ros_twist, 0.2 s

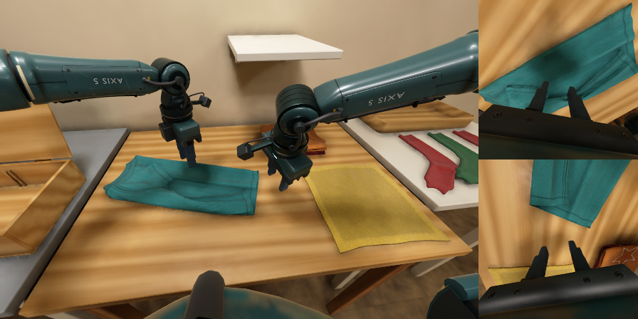R 415 -150 858, 22 -6 -97, 93 32 19, 40. L 511 74 869, -2 1 -100, -86 -51 2, 38. Base. Head -8 40. Camera 113 -12 1187, 76 -11 -64, -14 -99 0

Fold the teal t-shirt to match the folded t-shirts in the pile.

right_twist: {linear: {x: -0.024, y: 0.048, z: -0.001}, angular: {x: -0.16, y: -0.02, z: 0.54}}
right_gripper: {position: 0.040}
left_twist: {linear: {x: 0.008, y: -0.069, z: -0.014}, angular: {x: 0.05, y: 0.02, z: 0.43}}
left_gripper: {position: 0.039}
cmd_vel: {linear: {x: 0.000, y: 0.000}, angular: {z: 0.00}}
head: {pan: 0.00, tilt: 0.00}
